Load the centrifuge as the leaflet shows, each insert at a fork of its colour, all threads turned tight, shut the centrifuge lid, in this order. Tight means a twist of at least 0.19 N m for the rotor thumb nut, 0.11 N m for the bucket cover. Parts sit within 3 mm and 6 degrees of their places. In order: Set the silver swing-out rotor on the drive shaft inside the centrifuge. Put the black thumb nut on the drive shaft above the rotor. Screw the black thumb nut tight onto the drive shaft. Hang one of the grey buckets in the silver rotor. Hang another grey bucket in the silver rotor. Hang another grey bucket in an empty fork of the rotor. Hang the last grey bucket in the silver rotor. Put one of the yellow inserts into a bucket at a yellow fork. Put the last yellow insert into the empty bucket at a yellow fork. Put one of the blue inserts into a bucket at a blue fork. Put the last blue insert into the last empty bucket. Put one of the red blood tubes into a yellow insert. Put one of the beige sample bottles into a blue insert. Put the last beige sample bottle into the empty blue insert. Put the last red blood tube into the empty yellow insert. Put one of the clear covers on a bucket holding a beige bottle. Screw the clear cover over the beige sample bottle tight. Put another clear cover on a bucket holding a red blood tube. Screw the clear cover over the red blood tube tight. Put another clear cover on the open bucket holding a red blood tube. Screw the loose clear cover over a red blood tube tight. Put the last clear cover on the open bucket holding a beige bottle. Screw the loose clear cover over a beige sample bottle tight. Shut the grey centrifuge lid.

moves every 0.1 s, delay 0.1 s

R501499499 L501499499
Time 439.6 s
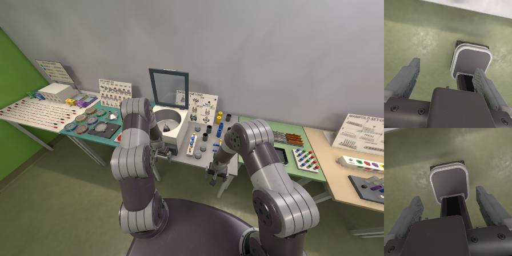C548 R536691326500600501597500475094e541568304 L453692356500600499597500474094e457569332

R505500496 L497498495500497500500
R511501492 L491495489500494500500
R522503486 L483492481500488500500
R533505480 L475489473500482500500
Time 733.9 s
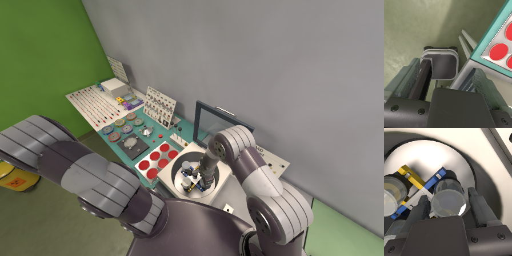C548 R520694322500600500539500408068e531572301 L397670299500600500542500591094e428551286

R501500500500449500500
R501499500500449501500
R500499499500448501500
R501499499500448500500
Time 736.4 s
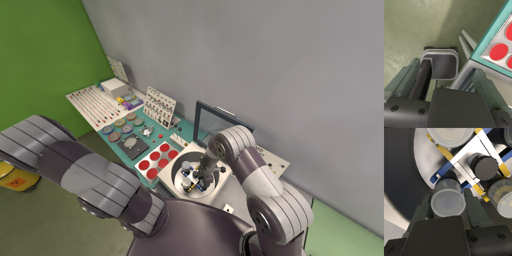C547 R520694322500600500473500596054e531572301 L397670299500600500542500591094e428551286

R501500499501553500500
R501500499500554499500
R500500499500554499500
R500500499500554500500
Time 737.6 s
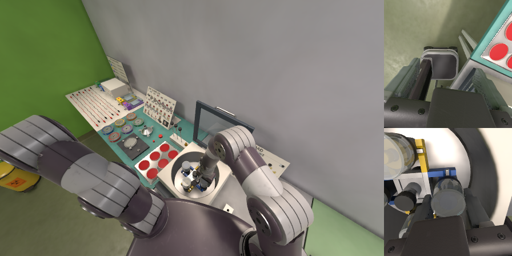C548 R520694322500600500575500434054e531572301 L397670299500600500542500591094e428551286

R500500499500553500500
R500500499500554500500
R501500499500554500500
R501500499500553500500
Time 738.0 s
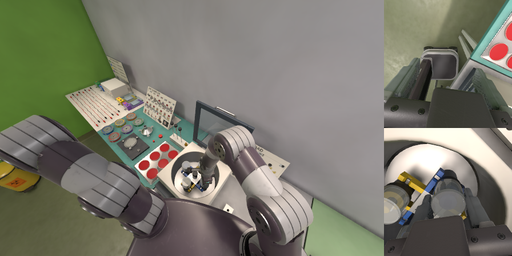C548 R520695322500600500504500400054e530572301 L397669299500600500542500591094e428551286

R501500499500550500500
R501500500500544500500
R501499500500527500500
R501499499500510499504
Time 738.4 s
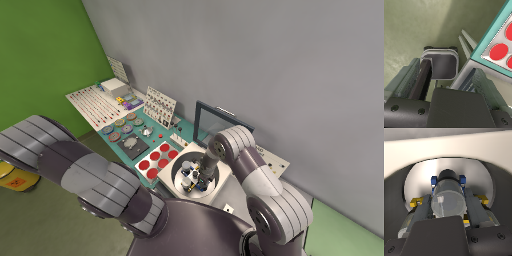C547 R520695322500600500441500420055e531572301 L397670299500600500542500591094e428551286

hold
hold
hold
hold
R502499501
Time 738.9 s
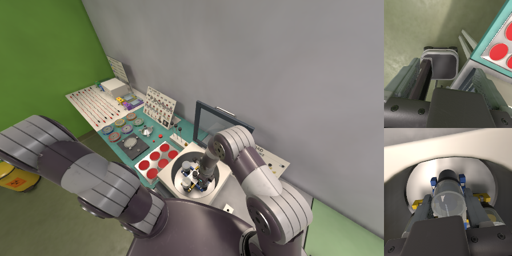C548 R520695322500600500438500422054e530572301 L397670299500600500542500591094e428551286

R503499502
hold
R503500502
hold
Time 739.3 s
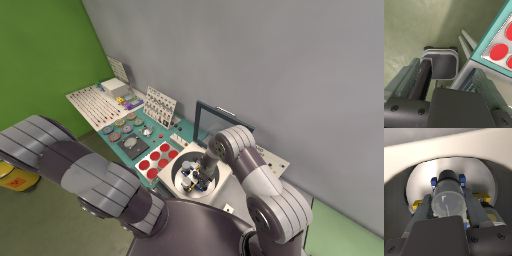C547 R521695323500600499438499421054e531572302 L397670300500600500542500591094e428551286

hold
R502500502501502500514
hold
hold
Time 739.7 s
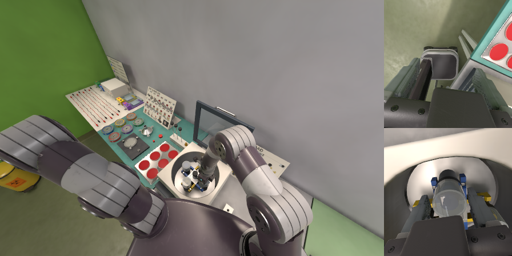C547 R521695323500600500438499422066e531572302 L397670300500600500542500591094e428551286

hold
hold
hold
hold
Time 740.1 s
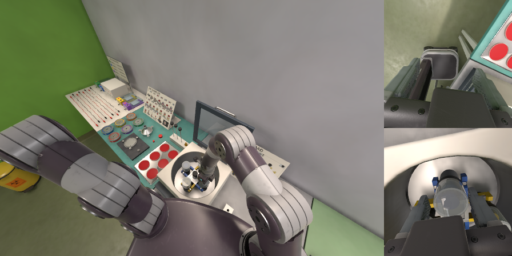C548 R521695323500600500437500423068e531572301 L397670299500600500542500591094e428551286

R501499499500500500482
hold
hold
hold
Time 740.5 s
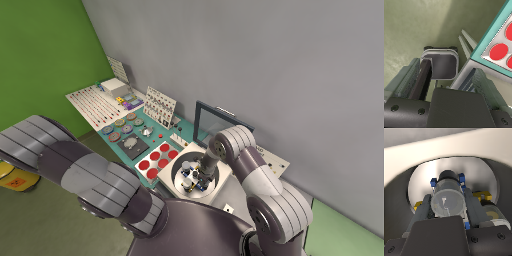C547 R521695323500600500437500422054e531572301 L397670299500600500542500591094e428551286

hold
R501499500500500500495
R501499501
hold
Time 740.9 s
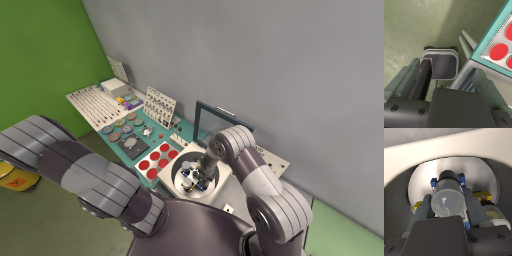C548 R521695323500600500437500422054e531572301 L397670299500600500542500591094e428551286

hold
hold
hold
hold
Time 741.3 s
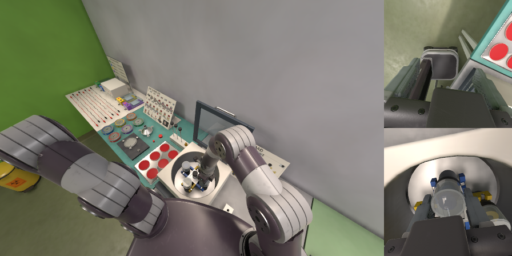C547 R521695323500600499437500422054e531572302 L397669299500600500542500591094e428551286

hold
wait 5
R501500500501500500514
hold
hold
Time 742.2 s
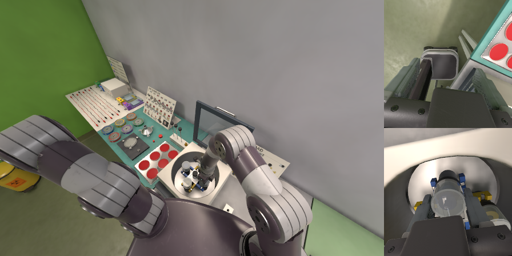C547 R521695323500600500437500422054e531572302 L397670299500600500542500591094e428551286

hold
hold
R501499499
hold
hold
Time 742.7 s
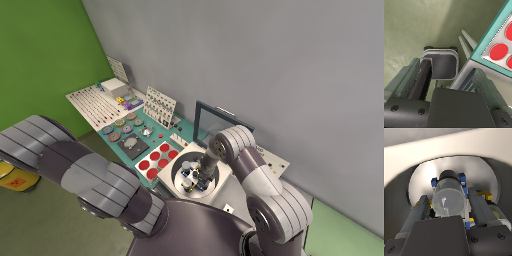C548 R521695323500600500437500422068e531572301 L397670299500600500542500591094e428551286

hold
R501496500e500497500 L501496499e499497500
R501489500e500490500 L501489499e499490500
R501482499e500483500 L501482499e499483500
R501477499e501478499 L501476499e501479500
R501474499e501476498 L501473499e503477499
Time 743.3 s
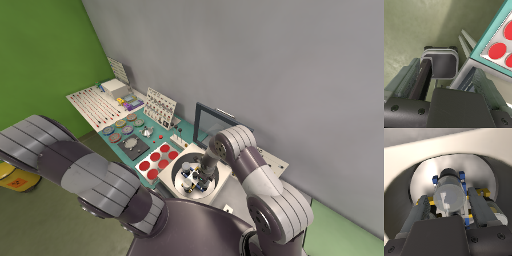C548 R521694323500600500437500422068e531572301 L397669299500600500542500591094e428551286

R501475499e501476499 L501475499e502478499
R501478499e500479500 L501478499e499480500
R500479499e500480500 L501479500e499480500
R500480499e500481501 L501480500e499480501
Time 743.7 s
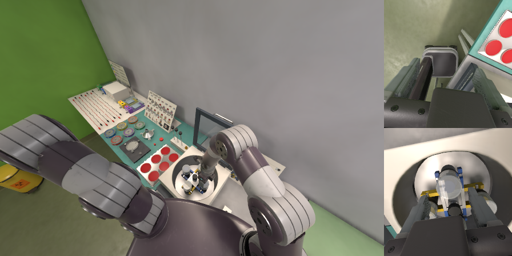C547 R521693323500600500437500422068e531571301 L397668299500600500542500591094e429550286

R501480499e500481501 L501480499e498480501
R501479499e500480501 L501478499e499479500
R501479500e500480501 L501478499e499480500
R501483499e499483503 L501483499e497482501
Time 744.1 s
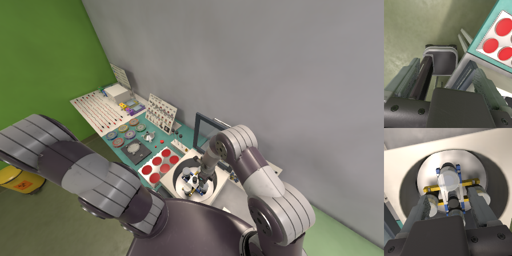C548 R521693323500600500437500422068e531571300 L397668299500600500542500591094e429550286

R501490499e499489503 L501490499e495488502
hold
hold
hold
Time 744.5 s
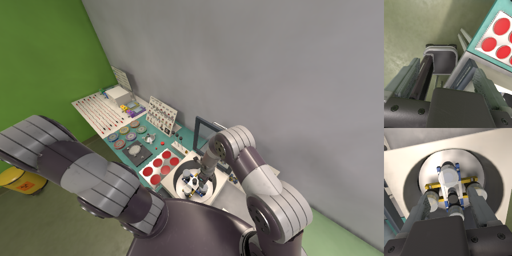C547 R521695323500600500437500422068e531573302 L397670299500600500542500591094e427551286

hold
hold
R501491498501497502500
R501481497502492503500
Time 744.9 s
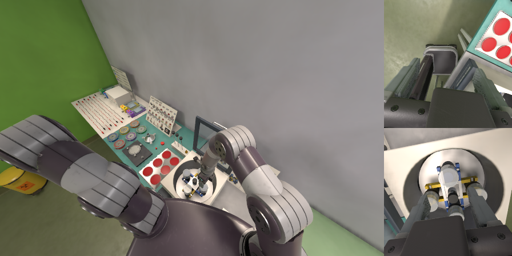C548 R521695323500600500437500422068e531572301 L397670299500600500542500591094e428551286

R502469496504483504500
R503461495506474505500
R505461494506467504500
R506465494507463503500
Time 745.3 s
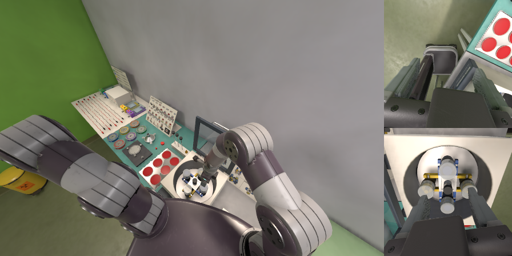C548 R522682322494600506458503409068e536562293 L397670299500600500542500591094e428551286

R506469495507462502500
R507472496508463501462
R508474497508463500500
R509475497509463499500
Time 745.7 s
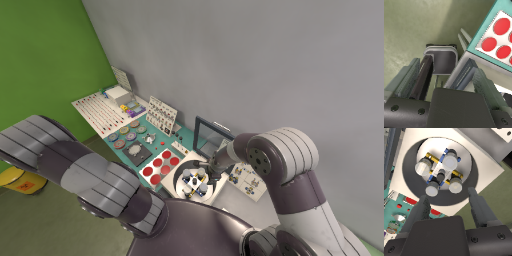C547 R524668320486598512512514402066e544553280 L397670300500600500542500591094e427551286

R510475498510463499500e512486479 Le501500500
R511476498510463498500e510483485 Le502500500
R512478500511463497500
R512479501511463497500
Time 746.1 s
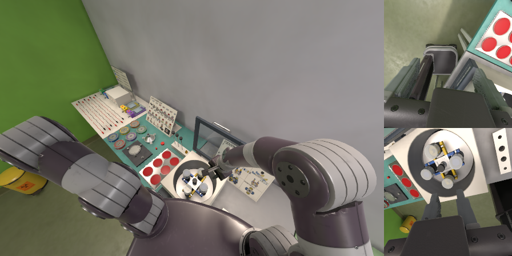C547 R528658319480596517562526426030e550547270 L397670300500600500542500591094e428552287

R512478501511464497500
R513478501512464496500
R514478504514464495500
R514478506514464495500
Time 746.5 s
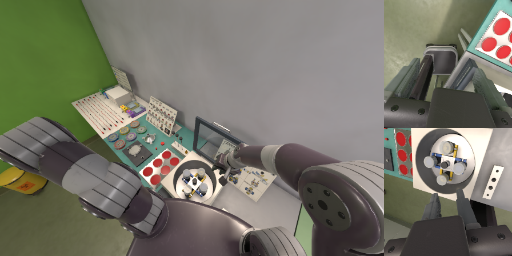C547 R533649320474594522592531476030e554545260 L397670300500600500542500591094e428552286

R515478509514465495500
R516477512515465495500
R518476516516466494500
R520475521517467494500
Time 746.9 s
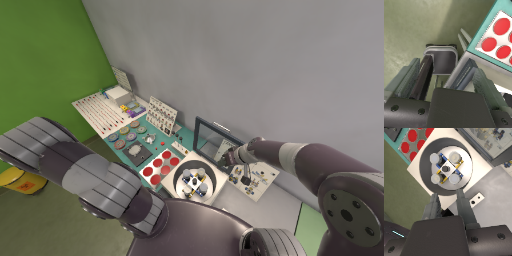C547 R538640323468591526593525526030e556542256 L397670300500600500542500591094e428552286

R522473529517469495500
R523474538515475496500
R522479546511485499500
R519486551507494501500
